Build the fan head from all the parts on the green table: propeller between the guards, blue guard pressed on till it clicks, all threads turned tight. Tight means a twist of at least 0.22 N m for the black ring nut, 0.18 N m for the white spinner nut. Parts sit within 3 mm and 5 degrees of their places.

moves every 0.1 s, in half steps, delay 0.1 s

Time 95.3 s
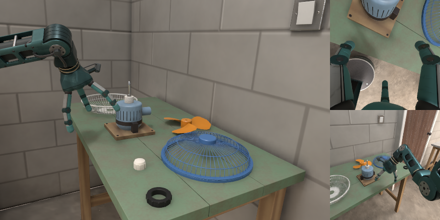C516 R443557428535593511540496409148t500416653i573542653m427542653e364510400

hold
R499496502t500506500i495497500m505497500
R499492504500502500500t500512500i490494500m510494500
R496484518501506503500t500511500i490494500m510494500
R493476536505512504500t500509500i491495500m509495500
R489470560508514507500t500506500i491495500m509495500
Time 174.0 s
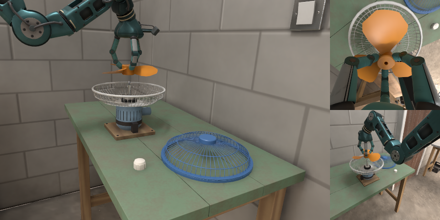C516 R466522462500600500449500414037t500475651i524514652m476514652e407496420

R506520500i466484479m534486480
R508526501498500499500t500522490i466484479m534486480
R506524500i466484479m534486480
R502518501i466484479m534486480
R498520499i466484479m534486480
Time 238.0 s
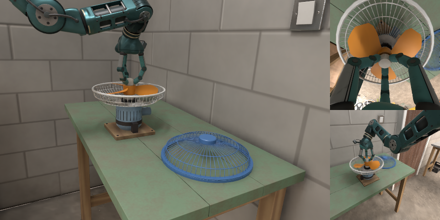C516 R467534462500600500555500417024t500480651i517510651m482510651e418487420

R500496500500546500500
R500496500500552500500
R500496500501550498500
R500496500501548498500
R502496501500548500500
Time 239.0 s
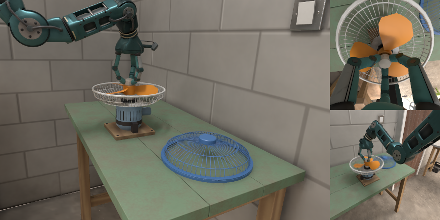C516 R467535462500600500476500403024t500480651i517510651m482510651e406497417

R502496501501544498500
R502496501501528498500
hold
hold
R502496501498496499500t500525485i468482476m532481476
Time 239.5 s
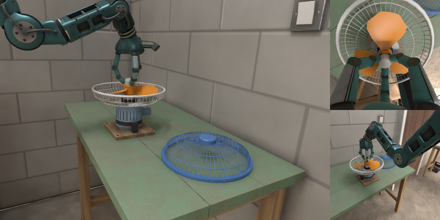C516 R467535462500600501452500412024t500480651i517510651m482510651e404498417

R502496501498492499500t500509496i488493494m512493494
R500496500500484500500t500499500i500500501m500500501
R501496498500474500500t500499500i501500500m499500500
R501498498500450500500t500499500i501501500m499501500
R501500498500426500500t500499499i501501499m499501499
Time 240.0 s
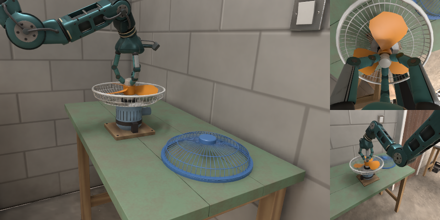C516 R468534461500600500466500406029t500477652i519511652m480512653e406497417

R500502500500414500500t500495499i505503499m496502499
R501500498500412500500t500493500i506503500m494503500
R500500500499410502500t500493501
R500500500499418502500t500497502i503502501
R500500500502448501500t500499501
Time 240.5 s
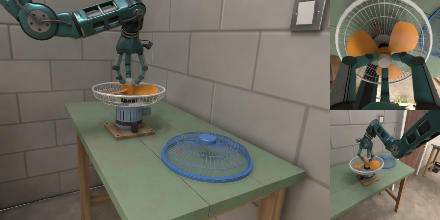C516 R468534461500600500535500406041t500470651i524514652m475515652e415490419

R498500499502480501500
hold
R500498500
Rt500503500i498499500m502499500
Rt500505500i496498500m504498500
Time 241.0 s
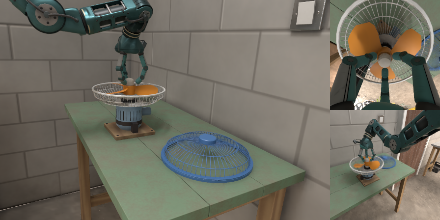C516 R467534461500600501556501417044t500470652i526515652m474515652e418487420

R500502500t500505500
Rt500505500i496498500m504498500
Rt500505500i496498500m504498500
Rt500505500i496498500m504498500
Rt500500499i496498500m504498500
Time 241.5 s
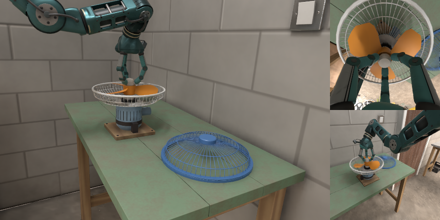C516 R468534462500600501555501417031t500477653i520512652m479512652e418487420

Rt500499500i496497500m504498500
Rt500508497i492495496m507496497
Rt500523489i476486484m524486485
Rt500535480i463478469m537479470
Rt500537476i460477463m540477464
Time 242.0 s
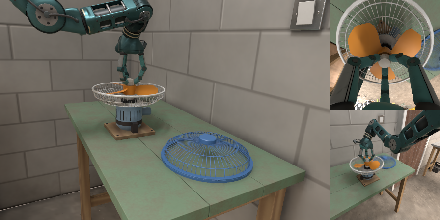C516 R468534462500600500555500417025t500479652i517510652m482510651e418487420

R500496500500504500500i461477464m539477465
R500496500500526500500t500535477
R500496500500552500500i461477465
R500496500501566498500
R499496502501566498500
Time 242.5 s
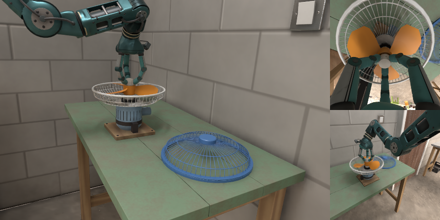C516 R468535462500600500527501404024t500480652i517510651m482510651e413491418

R499496502500558500500
R499496502500552500500
R499496502500550500500
R500496500500548500500
R500496500500548500500
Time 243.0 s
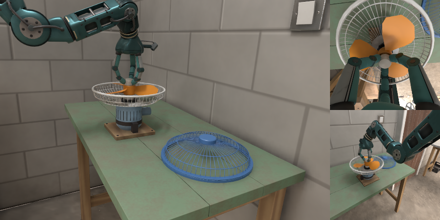C516 R468535462500600501485501401024t500480651i517510651m482510651e408495417

R500496500498550499500
R500496500498550499500
R500496500500550500500
R500496500500552500500
R500496500500550500500
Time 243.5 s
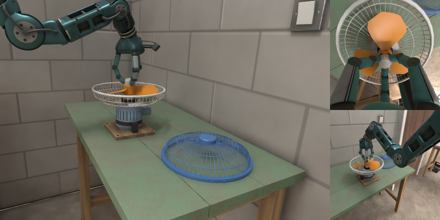C516 R468535461500600500443500418024t500480651i515509651m479512652e403499417

R496496505500532500500t500534478i464479467m542475464
hold
Rt500530480i461478466
hold
Rt500523486i468482476m535480475
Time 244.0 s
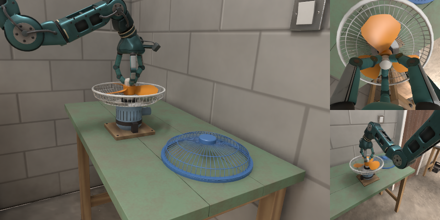C516 R468535462500600500433500426024t500483651i517510651m479512652e402499418

R494494500t500509496i488493494m513492494
Rt500499500i500500501m500500501
R494492500t500499500i501500500m499500500
R494492500t500499499i501500499m499501499
R496486499t500499499i501500499m499501499
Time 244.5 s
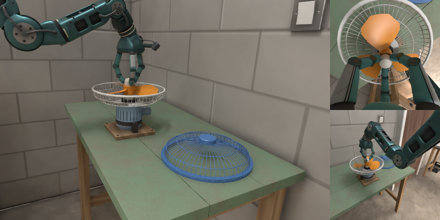C516 R468533462500600500432500426030t500479652i520511653m478513652e402499418

R498478499t500495500i504502499m495503500
R498464499t500487501i510506500m491505501
R500456500t500482501i515508500m487508500
R500460500t500484501i513508501m489507500
R500474500m493504500
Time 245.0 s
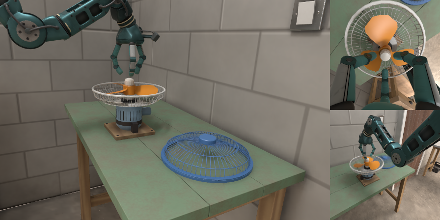C516 R468525462500600500432500426055t500465652i530517652m468519653e404497419

R499488497
Rt500498500i502501500
hold
R500500500
B501500499
B505500492
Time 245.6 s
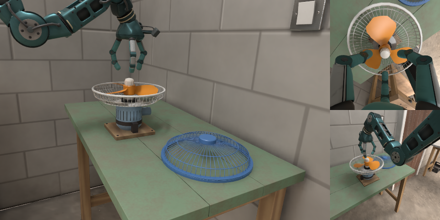C516 R468523461500600500432500427068t500458652i536521652m463521653e405496420

B513500478
B523499461
R509504499500502500500 B532498446
R512504496 B538498437
B542498432
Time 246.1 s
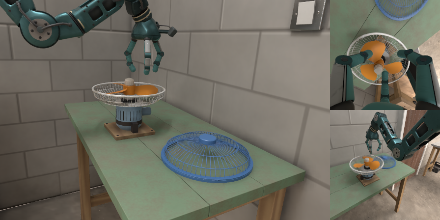C516 R486523447501600500423500436068t500458652i536521652m463521653e416497415

B544497429
B542497429
B538498436
B533498447
B525499459
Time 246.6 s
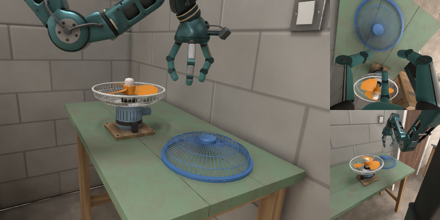C516 R519523408500600500409500459068t500458652i536521652m463521653e445496394

R497498503 B515499475
B506500490
R491496507
hold
hold
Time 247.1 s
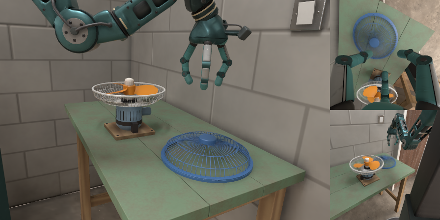C516 R523523401500600500407500463068t500458652i536521652m463521653e449496390

hold
hold
hold
hold
hold
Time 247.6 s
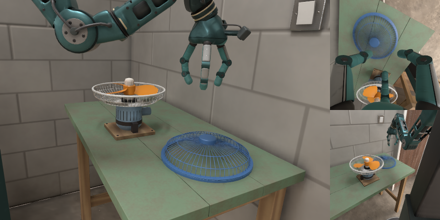C516 R524523401500600500407500463068t500458652i536521652m463521653e449497390

R496508505500498494500
R499518510502494488500
R502530513503492480500
R507538515502490471500
R511546517502488465500
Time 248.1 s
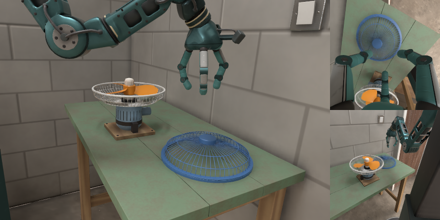C516 R524527404511599501409511459068t500458652i536521652m463521653e444500390

R515552518504486465500
R518564521501482473500
R524574523499480480500
R527576527498482489500
R524566523498484495500
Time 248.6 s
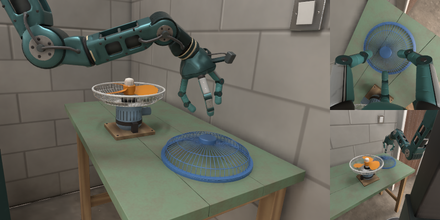C516 R529543409534594505422531446068t500458652i536521652m463521653e431506390

R517544517497488497500
R509524510499492497500
R502508505
hold
hold
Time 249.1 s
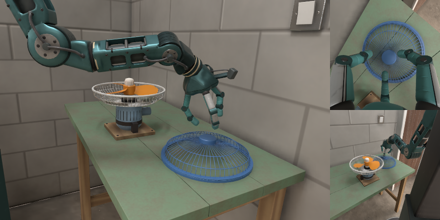C516 R533552413535593507427532440068t500458652i536521652m463521653e434505390

hold
R500504500498500506500
R502508501498500512500
R504514501497500520500
R504520499494500528500
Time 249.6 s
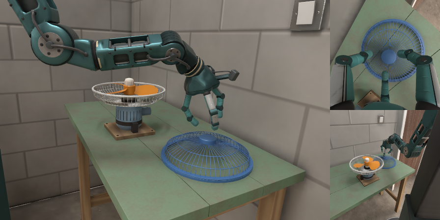C516 R533554413528596505424525440068t500458652i536521652m463521653e438503391

R504524499492500533500
R504524499492500533500
R504524499494500528500
R503528499497500520500
R500530500498500512500
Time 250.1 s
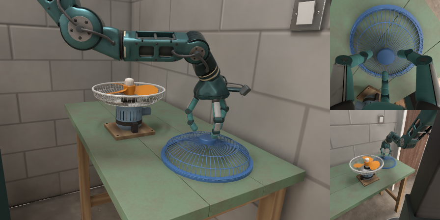C516 R533560412503600500421503439068t500458652i536521652m463521653e451495393

R500528500
R500522500
R500514500
R500506500
hold
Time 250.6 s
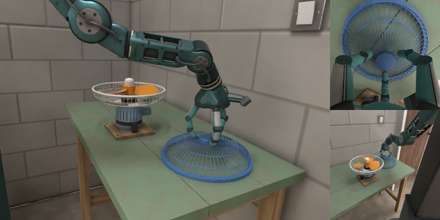C516 R533566412500600500421500439068t500458652i536521652m463521653e456491394

hold
R500502500t500505500i496498500m504497500
hold
Rt500505500i496498500
Rt500505500i496498500m505497500
Rt500505500i496498500
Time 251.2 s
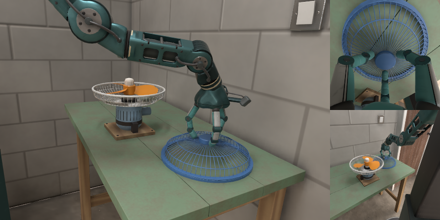C516 R533566413500600500421500439060t500463652i533519652m465520653e456491394

Rt500505500i496497500m505497500
Rt500505500i496497500
Rt500505500i496497500m505497500
Rt500500499i495497500m505497500
Rt500499500m505497500
Ri499500500m506497500
Rm506496499
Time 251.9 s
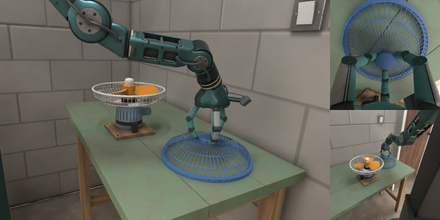C516 R533565413500600500421500439053t500467653i529517653m468519654e456491394

hold
Rm507496499
hold
hold
Rm506496499
hold
hold
Rm506496499
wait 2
Rm506496499
Rt500507498i491495497m509495497
Rt500519493i476486489m525486488
Rt500530486i463479478m537479477
R501500498t500531484i461477475m539478474
R501492498
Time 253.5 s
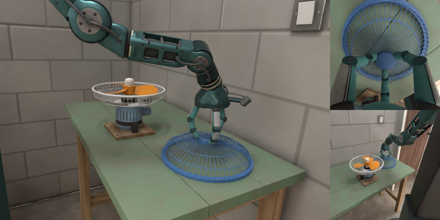C516 R533566412500600500421500439045t500471652i528516652m474515652e456491394

R500476500m538478475
R502452501501498498500
R497428501
R497408501
R494398506
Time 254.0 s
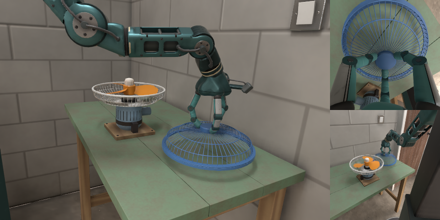C516 R533554413501600500422500438044t500471651i528516652m474515652e453493393

R488394510
R478398515
R468400523499498502500
R458408534499494502500
R449416541499490502500
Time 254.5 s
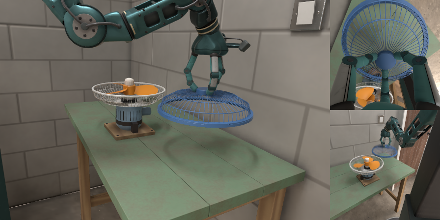C516 R526525417501600500423500437044t500471651i528516652m474515652e452494396

R438426548499488502500
R432438554499486502500
R423452560500482500500
R420462563502480501500
R418472564501478503500
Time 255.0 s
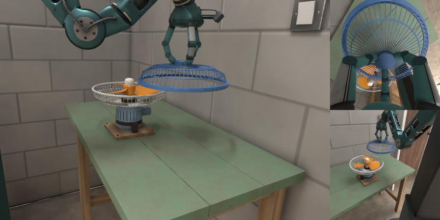C516 R510511430501600499431501428044t500471651i528516652m474515652e449495401

R415484565499478502500
R414494567499476502500
R414500567499474502500
R415506565499474502500
R415514565502474501500
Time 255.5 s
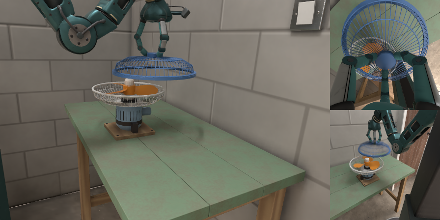C516 R485509449501600499450500414044t500471651i528516652m474515652e438499410

R419524560502474501500
R425534556501476503500
R442540543499482502500
R465546528500490500500
R483542513502494501500i461478475m538479475
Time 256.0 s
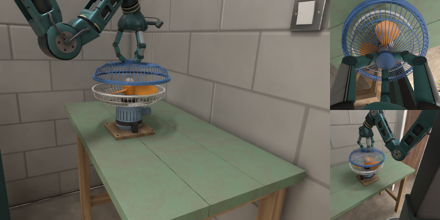C516 R469518462501600499466499406044t500471651i528516652m474515652e427504412

R494530504i461478475m538479475
R500514500i461478475m539479475
Ri461479475m539479475
R500500500i461479475m539479475
Ri461479475m539480475
Ri461479475m539480475
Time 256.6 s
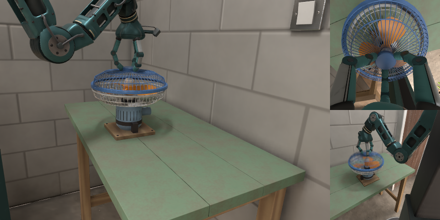C516 R468522462500600500467500405044t500471651i528516652m474515652e424505410

Ri461479475m539480475
R499502497498500499500i461479475m539480475
R499506497i461479475m539480475
R498510499i461479475m539480475
R498510499i461479475m539480475
R498512499i461479475m539480475
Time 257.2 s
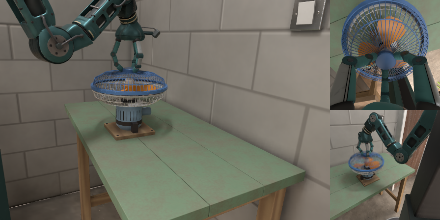C516 R468524462500600499467499405044t500471651i528516652m474515652e424505409

R500514500m539480475
R500516500i461479474m539480475
R500518500i461479475m539480476
R500526500i461479475m539480476
R500530500497500501500
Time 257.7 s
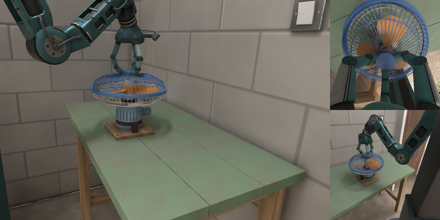C516 R467526462500600500467500405044t500471651i528516652m474515652e423506408

R502530501
R502532501
hold
hold
R502528501
R502526501
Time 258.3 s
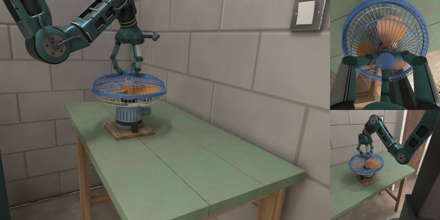C516 R467526462500600499468499405044t500471651i528516652m474515651e423506409

R502520501
R500512500
R500504500
R500498500
R500496500
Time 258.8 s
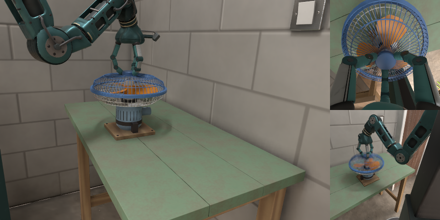C516 R467526462500600498467498405044t500471651i528516652m474515652e423506409

R500492500
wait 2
Rt500523490i470483484m530482483
R500492500t500508497i489494496m511494496
R500490500t500499500i501500500m500500501
R500490500t500499500m499500500
R500488500t500498500i501501500m499501500
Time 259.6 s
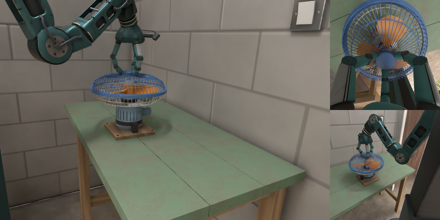C516 R468525462500600499467499405048t500470652i529517652m472516653e423506409

R501488498t500497500i502501500m499501499
R501480498500500500500t500494500i505503500m494503499
R497470497503500499500t500488501i510506500m490506500
R492460493506500496500t500486501i511507500m488507500
R486450485506500494500t500489500
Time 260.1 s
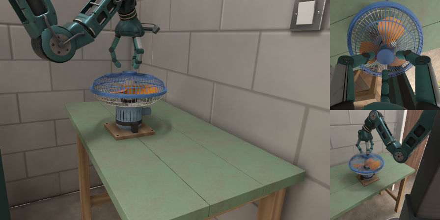C516 R467519462501600500468500405063t500461652i535520652m466520652e425505410

R482442479512500491500t500494500
R479436475515500488500
R477438475515500486500
R480442478513500488500t500499500
R485456482510500491500
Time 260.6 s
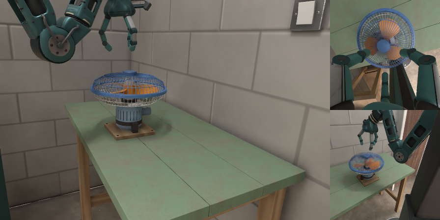C516 R462503457512599512468515406079t500452652i541524652m459524652e425505410

R491470490506500496500
R495486496503500499500
hold
hold
hold
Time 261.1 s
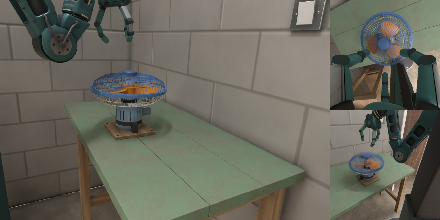C516 R461498455515598516469520407079t500452652i542524652m459524652e426505410

hold
hold
hold
hold
hold
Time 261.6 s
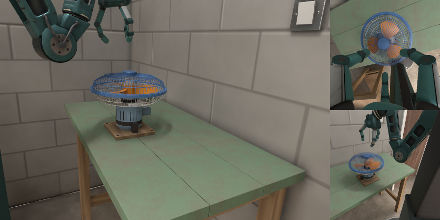C516 R461498455515598516469520407079t500452652i542524652m459524652e426505410

done
